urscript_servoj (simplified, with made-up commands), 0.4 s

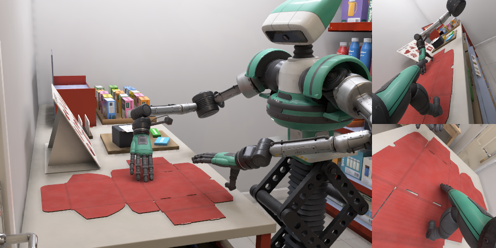R joints 55 37 -52 77 83 -74 -57, 536 -156 877, 1 -9 -100, 14 99 -9, 96, tips 15 17 107, 26 143 97, 7 156 99, -18 144 97, -38 124 84. L joints 47 79 -73 131 96 -16 -36, 359 101 919, 17 -37 -91, -41 82 -41, 96, tips 16 -16 107, 27 -143 97, 4 -153 102, -17 -145 97, -38 -124 85. Torso joints 295. Base. Camera 840 1270 1379, -29 -93 -22, -95 30 1
right: servoj([0.9615, 0.6456, -0.9032, 1.3436, 1.4549, -1.2913, -0.9888])
right: rq_move(0)
right: set_thumb([0.015, 0.017, 0.107])
right: set_index([0.026, 0.143, 0.097])
right: set_middle([0.007, 0.156, 0.099])
right: set_ring([-0.018, 0.144, 0.097])
right: set_little([-0.038, 0.124, 0.084])
left: servoj([0.8147, 1.3725, -1.2741, 2.2783, 1.6835, -0.2717, -0.6347])
left: rq_move(0)
left: set_thumb([0.016, -0.016, 0.107])
left: set_index([0.027, -0.143, 0.097])
left: set_middle([0.004, -0.153, 0.102])
left: set_ring([-0.017, -0.145, 0.097])
left: set_little([-0.038, -0.124, 0.085])
set_torso([0.295])
set_base([0.000, 0.000, 0.0000])

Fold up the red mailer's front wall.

right: servoj([0.9698, 0.6281, -0.9349, 1.3202, 1.4279, -1.3147, -0.9972])
right: set_thumb([0.015, 0.015, 0.107])
right: set_index([0.027, 0.144, 0.097])
right: set_middle([0.016, 0.143, 0.111])
right: set_little([-0.039, 0.125, 0.083])
left: servoj([0.7493, 1.3052, -1.2149, 2.4093, 0.8367, -0.4029, 0.2556])
left: set_index([0.027, -0.142, 0.098])
left: set_little([-0.038, -0.123, 0.085])
